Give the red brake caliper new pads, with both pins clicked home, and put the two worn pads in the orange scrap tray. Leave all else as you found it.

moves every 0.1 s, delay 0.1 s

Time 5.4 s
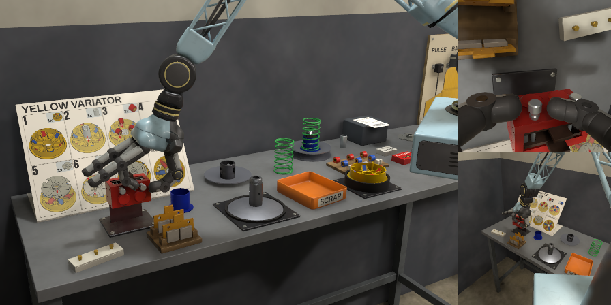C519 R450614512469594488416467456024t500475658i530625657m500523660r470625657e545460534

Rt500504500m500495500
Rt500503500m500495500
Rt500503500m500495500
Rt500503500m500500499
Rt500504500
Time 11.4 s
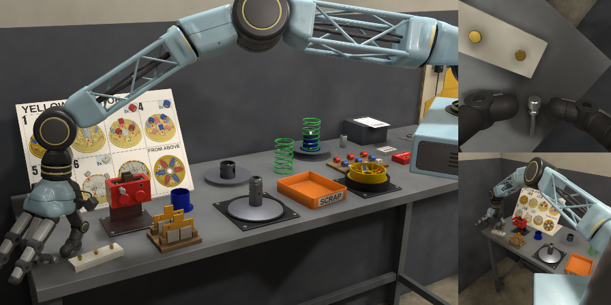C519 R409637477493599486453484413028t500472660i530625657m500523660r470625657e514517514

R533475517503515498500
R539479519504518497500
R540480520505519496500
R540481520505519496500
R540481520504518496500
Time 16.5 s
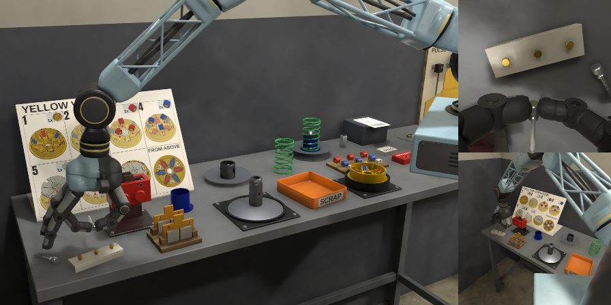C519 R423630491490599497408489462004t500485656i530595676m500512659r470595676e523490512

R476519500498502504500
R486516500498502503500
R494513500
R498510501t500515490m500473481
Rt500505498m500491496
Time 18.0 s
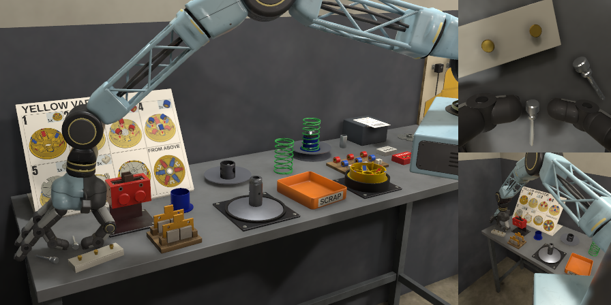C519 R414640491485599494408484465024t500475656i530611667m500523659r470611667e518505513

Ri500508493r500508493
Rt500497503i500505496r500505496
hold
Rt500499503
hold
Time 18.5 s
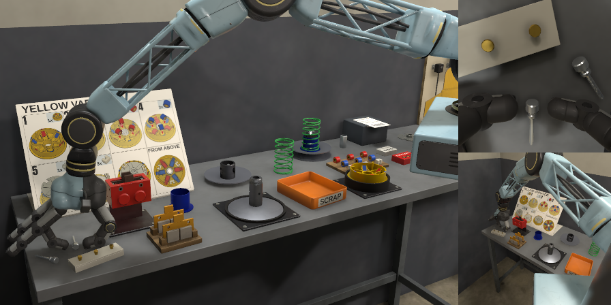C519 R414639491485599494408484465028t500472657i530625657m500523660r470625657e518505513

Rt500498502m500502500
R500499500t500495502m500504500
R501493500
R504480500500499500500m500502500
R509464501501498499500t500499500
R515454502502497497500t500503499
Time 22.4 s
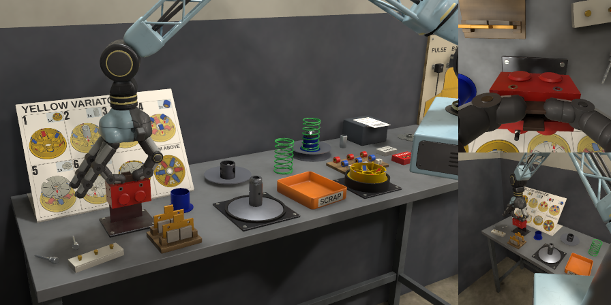C519 R442610516500600500412500453015t500480656i530616664m500519659r470617664e534472526

Ri500492505m500464474r500492505
Ri500493505r500493505
Ri500497502r500497502
R501498500i500497502r500497502
R501494500i500501499r500501499
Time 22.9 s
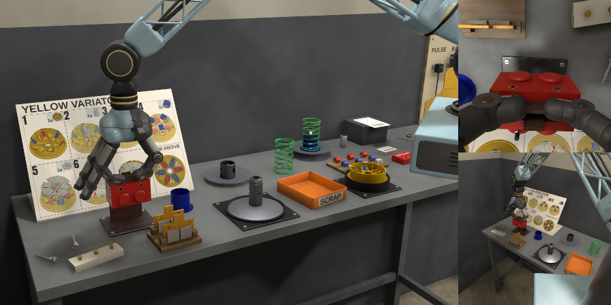C519 R442610516500600500412500453015t500480656i530607671m500519659r470607671e534472526

R500490499
R500486500
R500480500
R500475500
R500464500
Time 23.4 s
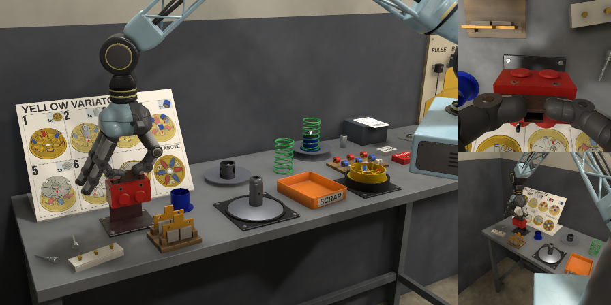C519 R442605516500600500412500453015t500481657i530603673m500519660r470603673e535470526

R501456500
R506456502500499500500
R515465505500497500500
R529480511500489499500
R542490516500477499500
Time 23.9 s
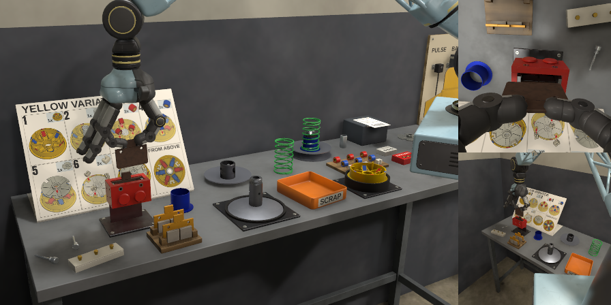C519 R445587517500600500413499450015t500481657i530603673m500519660r470603673e543460526

R552496521500470500500
R556499522500470500500
R556501522500471499500
R556501521500471499500
R556502522500472499500
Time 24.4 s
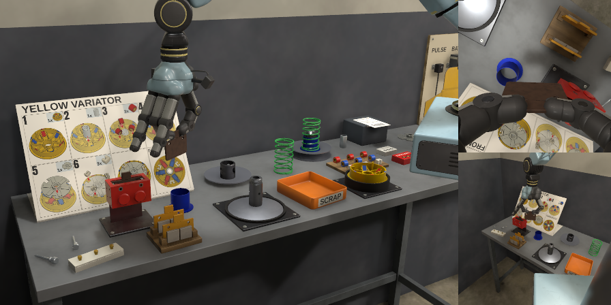C519 R471586527500600500448500415015t500481657i530603673m500519660r470603673e560446536

R557501522500472499500
R556502521500472499500
R556501521500472499500
R556501521500472499500
R556501521500472499500m500463472
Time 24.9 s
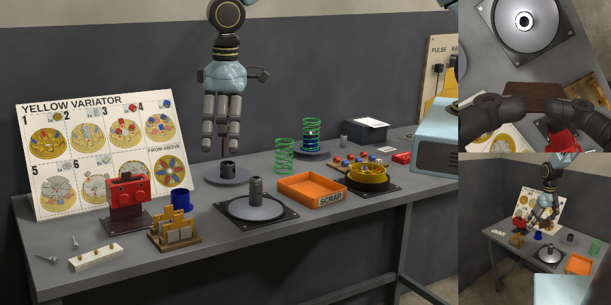C519 R499587538500600500495500400015t500481657i530603673m500519660r470603673e578436545

R555502521500472500500
R556502522500472500500
R555506521500471499500
R553514521500471499500
R547527518500478499500
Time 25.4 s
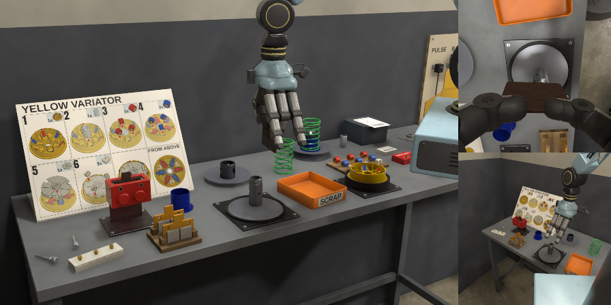C519 R528589549500600500544500410015t500481657i530603673m500519660r470603673e597429549

R540537516
R531544511
R523547509500500499500
R517543506
R511531504
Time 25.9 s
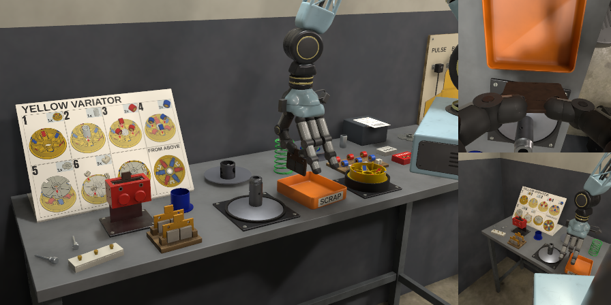C519 R545609555500600499557499418015t500481657i530603673m500519660r470603673e594433559

R506516502
hold
hold
hold
hold
R500505500
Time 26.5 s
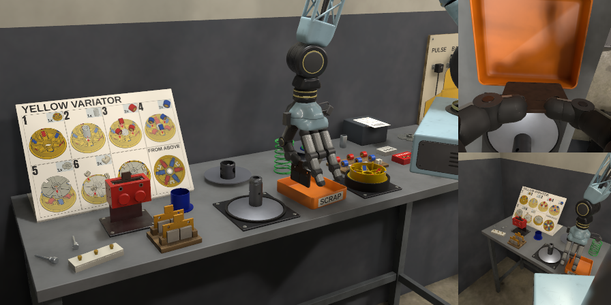C519 R547615556501600499557499418015t500481657i530603673m500519660r470603673e586438560

R501511500
R502518500
R502522501501500501500
R504523502
R505520503500501500500
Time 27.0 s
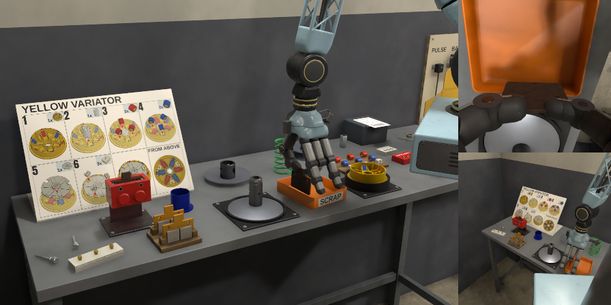C519 R547621556501600499557499418015t500481657i530603673m500519660r470603673e578441560

R511513507498501498500
R517508512496500497500
R521510514495500497500
R520514513495500497500
R515514509496500497500
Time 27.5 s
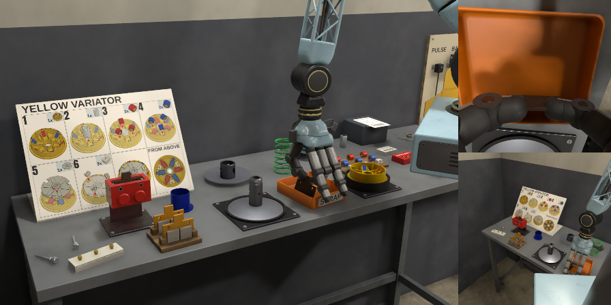C519 R553629560503600495556494417015t500481657i530603673m500519659r470603673e577447569

R510512507496500497500t500517490i500504498m500471480r500504498
R505506504t500506496i500501499m500489494r500501499
Rt500500499i500499500m500501500r500499500
Rt500499499i500499501r500499501
hold
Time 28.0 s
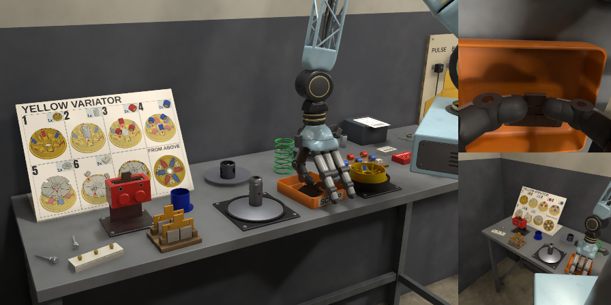C519 R558633563506599490556489418015t500481657i530603673m500518660r470603673e580452579

Rt500498500i500502499m500502500r500502499
Rt500494501i500511493m500505500r500511493
Rt500492501i500515489m500507500r500515489
Ri500515489m500506500r500515489
Ri500510492r500510492
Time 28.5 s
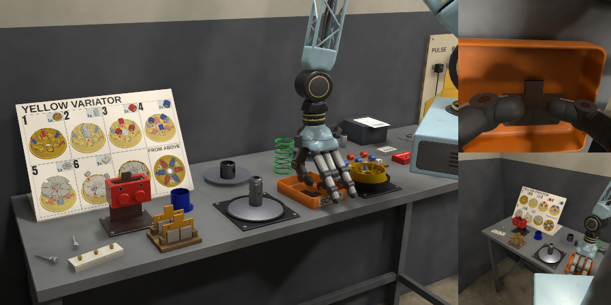C519 R558633563506599490556488418023t500476657i530611668m500523660r470611668e580452579

Ri500508493r500508493
hold
Ri500505496r500505496
hold
hold
hold
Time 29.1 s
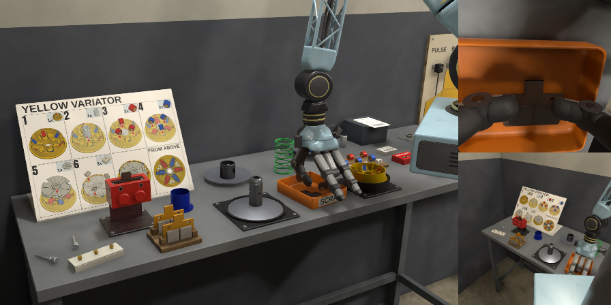C519 R558633563506599490556488418031t500472658i530623659m500526660r470623659e580452579

R500493500501500501500
R500483500502500501500
R501467499504500502500
R499456498505500503500
R493452494506503504500
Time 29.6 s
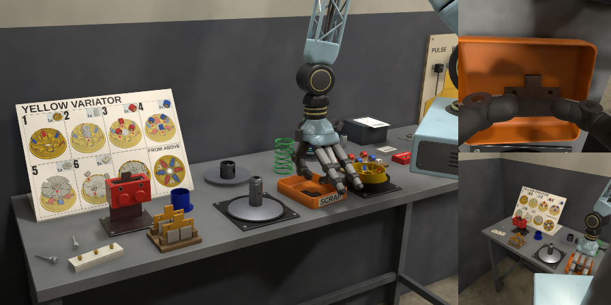C519 R558627563505600493556492417031t500472658i530625657m500526660r470625657e585446575

R485457488506507504500
R471472478503515502500
R460487469501522501500
R453497466499525500500
R453500465499525500500
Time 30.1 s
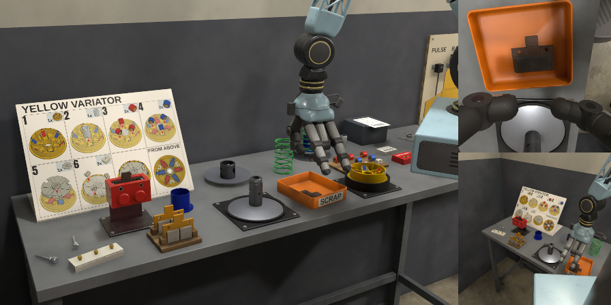C519 R548610555499600501539501408031t500472658i530625657m500526660r470625657e592433556

R453500465499525500500
R452500465500526500500
R451500464500526500500
R452500464500525501500
R452500464500525501500
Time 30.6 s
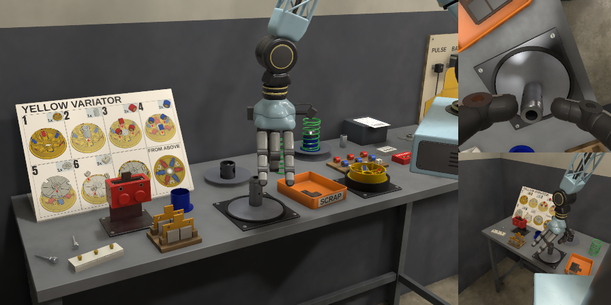C519 R524610537501600501494501400031t500472658i530625657m500526660r470625657e575437544

R453500465500526501500
R452500464499526501500
R452501464499525501500
R452500465500525501500
R452500464500525501500
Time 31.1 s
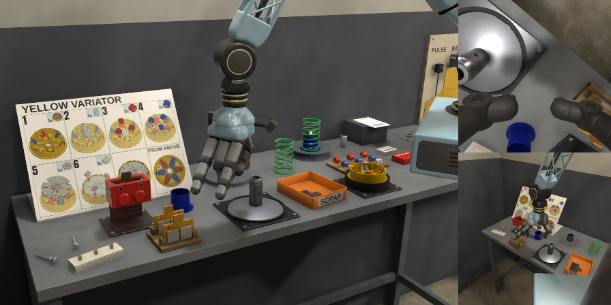C519 R500610519500600500451500413031t500472658i530625657m500526660r470625657e561443530

R452500464500526501500
R453501466500525501500
R458505469500522501500
R467509475499518501500
R480514486499511501500
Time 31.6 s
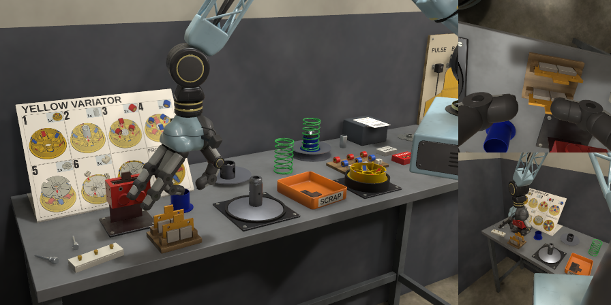C519 R476611502500600501419501442031t500472658i530625657m500526660r470625657e549452514

R491516495
R499512499
R500504500500500501500
hold
hold
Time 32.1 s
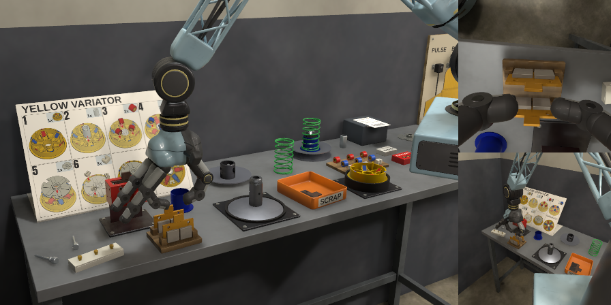C519 R471616498500600500413500450031t500472658i530625657m500526660r470625657e544458511

R501500500
hold
hold
hold
R501500500
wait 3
R500505500500500499500
R501510499
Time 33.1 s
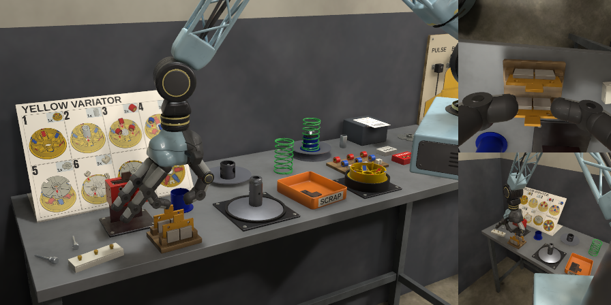C519 R471616497499600500413500450031t500472658i530625657m500526660r470625657e544458511

R501516499
R501517499
R500515500
R499512500
R500507500
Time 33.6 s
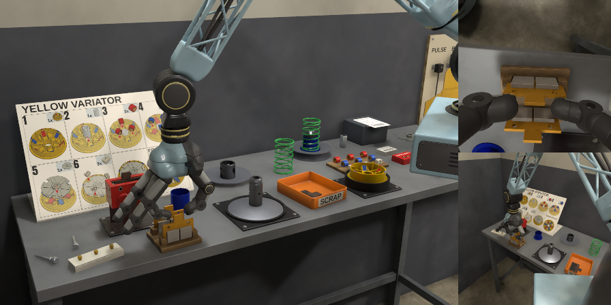C519 R471623497500600500413500450031t500472658i530625657m500526660r470625657e540462510

hold
hold
Rt500502500m500498500
Rt500505500m500495500
hold
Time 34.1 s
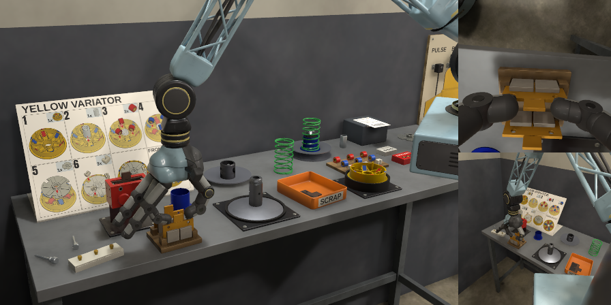C519 R471625497500600500413500450031t500472658i530625657m500526660r470625657e539463510

Rt500504500m500495500
Rt500503500m500495500
Rt500503500m500495500
Rt500503500m500499500
Rt500507496i500497502m500486493r500497502
Rt500516490i500494505m500473482r500494505
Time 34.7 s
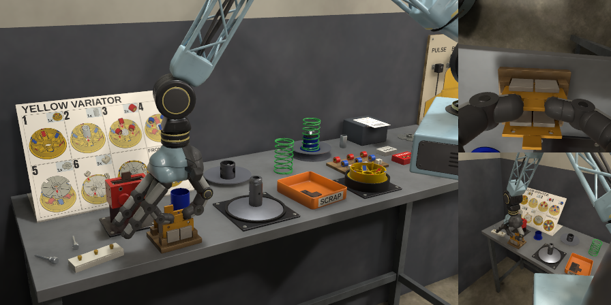C519 R471625497500600500413500450019t500477658i530625657m500520661r470625657e539463510

Rt500522485i500493506m500463472r500493506
Ri500492506m500465474r500492506
Rt500523486i500492506m500463473r500492506
Ri500492506r500492506
Ri500492505r500492505
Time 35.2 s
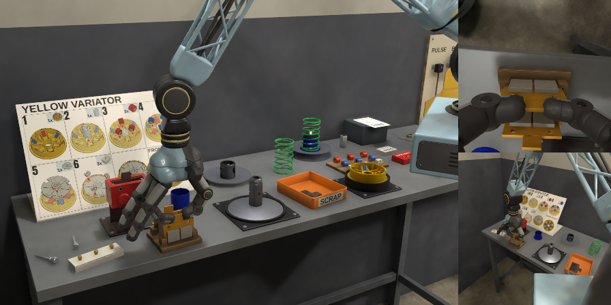C519 R471625497500600500413500450015t500479657i530614665m500518659r470614665e539463510

Ri500492505r500492505
Ri500492505r500492505
R500497500i500492505r500492505
R500491500i500492505r500492505
R500481500
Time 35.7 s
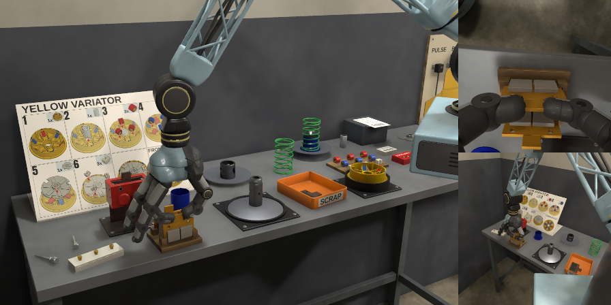C519 R471625497500600500413500450015t500479657i530604672m500518660r470604672e540463510

R501471500
R500461501
R499451501
R497450502500503499500
R493458504500510499500
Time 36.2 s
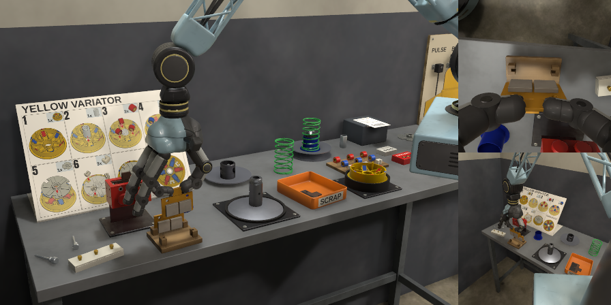C519 R471609497500600500413500450015t500479657i530598676m500517660r470598676e547454511

R490471506500521499500
R490483506500530500500
R491489506500536500500
R491492506500538500500
R490494507500538500500
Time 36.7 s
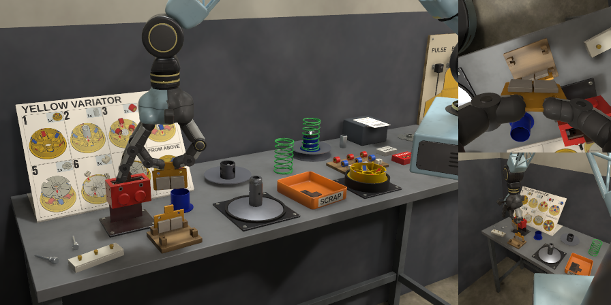C519 R466595500501600500400501494015t500479657i530598676m500517660r470598676e553449509

R489496508500537500500
R488496508500537500500
R488497508500537500500
R488497508501537501500
R488497508501537501500
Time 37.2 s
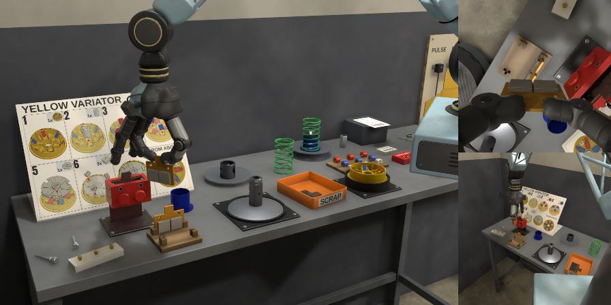C519 R461593503501600500414501551015t500479657i530598676m500517660r470598676e551451502

R488496508500538501500
R488496509500538500500
R488496508500537500500
R488496508500537500500
R488496508500537501500
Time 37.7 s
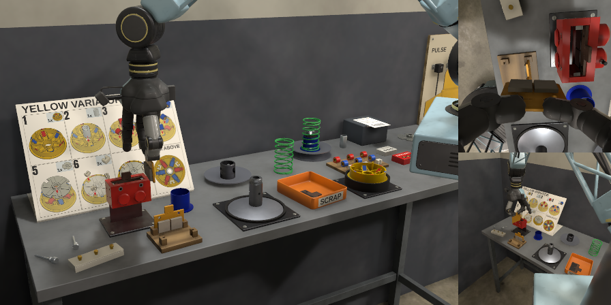C519 R454591508501600500470500595015t500479657i530598676m500517660r470598676e548455496

R489497509500537500500
R488497508500537500500
R488497507500538500500
R488497508501538501500
R488496508501537501500
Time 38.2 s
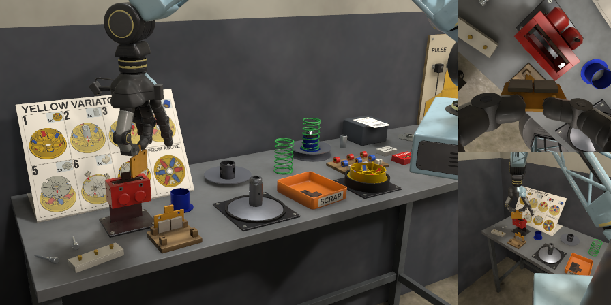C519 R448590512501600500536500593015t500479657i530598676m500517660r470598676e544460490

R488497508500537500500
R490499507500537500500
R491502507501533500500
R492506505502525499500
R493510503502516498500
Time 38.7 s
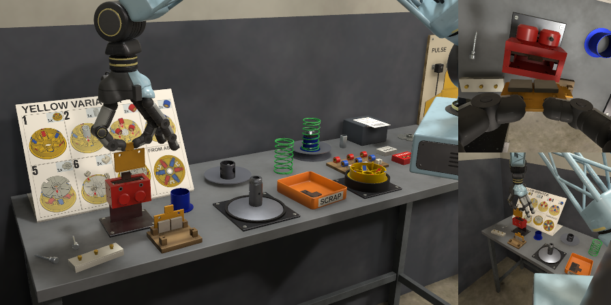C519 R443590515501600501583499555015t500479657i530598676m500517660r470598676e541466485

R496515502503507498500
R499512501503502498500
hold
hold
hold
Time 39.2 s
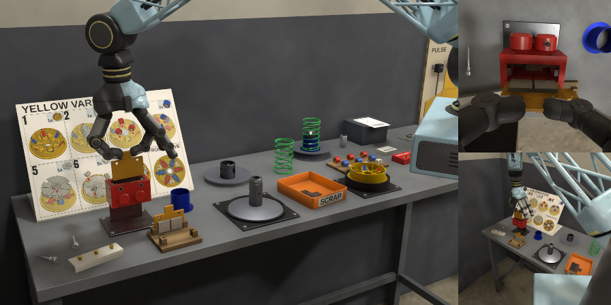C519 R441595516504600504588494546015t500479657i530598676m500517660r470598676e537473482

hold
hold
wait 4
R499503503498500500500
R499507504496501500500
R500510504
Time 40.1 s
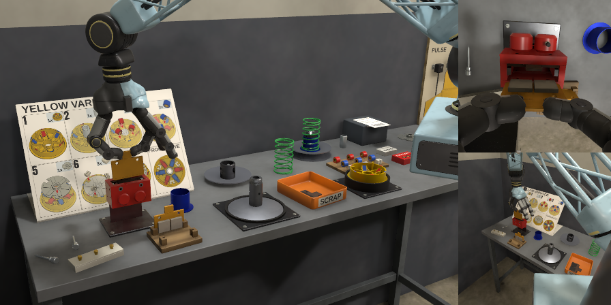C519 R441595516504600504588495547015t500479657i530598676m500517660r470598676e536473482

R501510501498500500500
R501510499
R501512500i500501499m500463471r500501499
R501514500
R500515499
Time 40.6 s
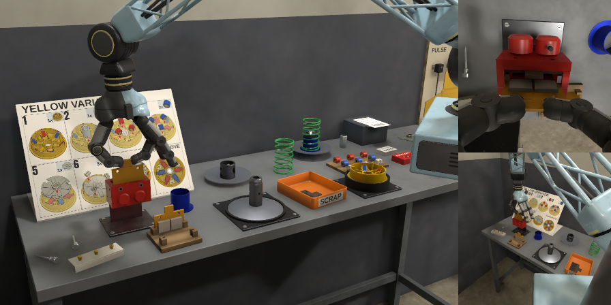C519 R441601517504600500589496546015t500479657i530598676m500517660r470598676e534475485

R500516500i500498500r500498500
R500516501
R500513500i500497501r500497501
R500509500t500517490m500470480
R500505501t500506497i500501500m500488495r500501500
